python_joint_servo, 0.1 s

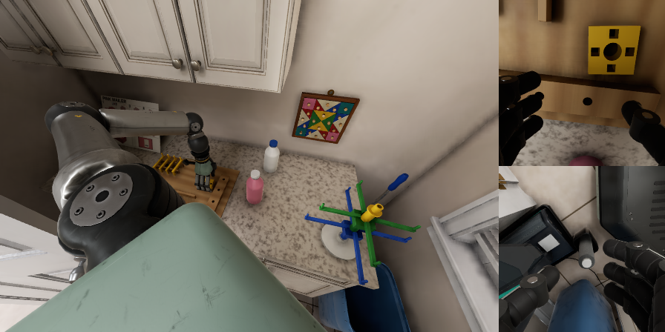R joints 12 29 -123 49 4 -17 27, 62 -326 559, -1 0 -100, 0 100 0, 40, tips 0 -30 145, 23 28 146, 0 28 146, -23 28 146. L joints 98 96 -120 110 -70 -7 -47, 312 530 1021, -2 -3 -100, 85 52 -3, 73, tips 0 46 145, 23 -45 147, 0 -45 147, -23 -44 147. Torso joints 938. Base. Head 45 48. Camera 108 57 1663, 47 47 -74, 70 -71 0
right.servo_j([0.217, 0.514, -2.148, 0.856, 0.073, -0.303, 0.473])
right.gripper.move(0.040)
right.move_thumb(0.000, -0.030, 0.145)
right.move_index(0.023, 0.028, 0.146)
right.move_middle(0.000, 0.028, 0.146)
right.move_ring(-0.023, 0.028, 0.146)
left.servo_j([1.707, 1.682, -2.099, 1.913, -1.220, -0.115, -0.814])
left.gripper.move(0.073)
left.move_thumb(0.000, 0.046, 0.145)
left.move_index(0.023, -0.045, 0.147)
left.move_middle(0.000, -0.045, 0.147)
left.move_ring(-0.023, -0.044, 0.147)
torso.move(0.938)
base.move(0.000, 0.000, 0.000)
head.move(0.780, 0.838)

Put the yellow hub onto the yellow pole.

left.servo_j([1.687, 1.675, -2.079, 1.802, -1.215, -0.086, -0.847])
left.gripper.move(0.074)
left.move_thumb(0.000, 0.047, 0.145)
left.move_index(0.023, -0.045, 0.146)
left.move_ring(-0.023, -0.045, 0.147)
head.move(0.778, 0.838)
